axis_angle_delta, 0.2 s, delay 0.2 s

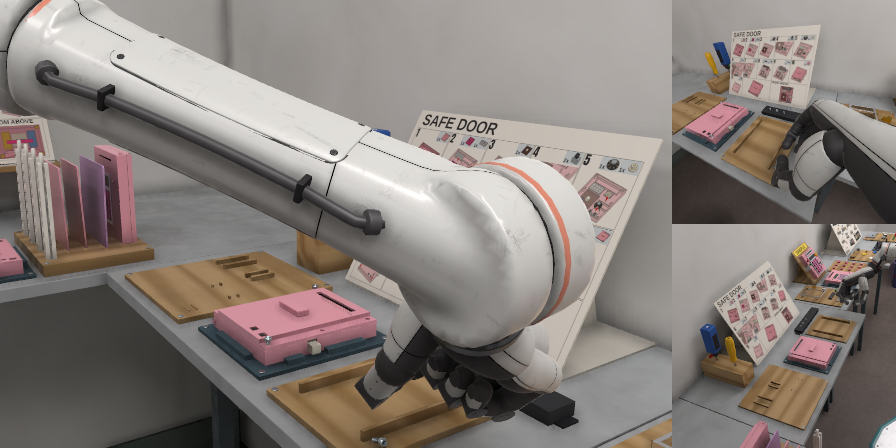R 61 -585 72, 47 41 -78, 66 -75 0, 3, tips 25 49 155, 26 84 156, 9 62 106, -14 57 94, -31 55 84. Base. Camera -509 -517 362, 97 -2 -25, -2 -100 1

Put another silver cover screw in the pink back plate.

position: 0.3 0.4 -3.5; rotation: 0.11 -0.29 -0.95 0.5; gripper: 0.3; thumb: 0.0 0.0 0.0; index: 0.0 0.0 0.0; middle: 0.0 0.0 0.0; ring: 0.0 0.0 0.0; little: 0.0 0.0 0.0
base: 0.0 0.0 0.0
